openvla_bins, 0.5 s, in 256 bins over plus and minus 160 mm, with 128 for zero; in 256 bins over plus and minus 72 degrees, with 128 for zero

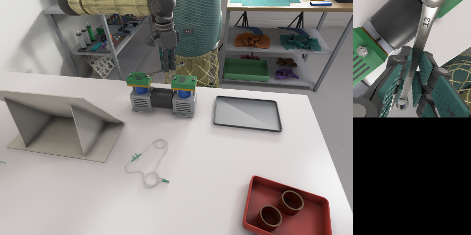R -33 -210 808, 6 70 72, -40 -64 66, 13. Base. Camera 603, -5 -70 -71

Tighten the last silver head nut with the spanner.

132 110 133 127 120 120 0 128 128 128
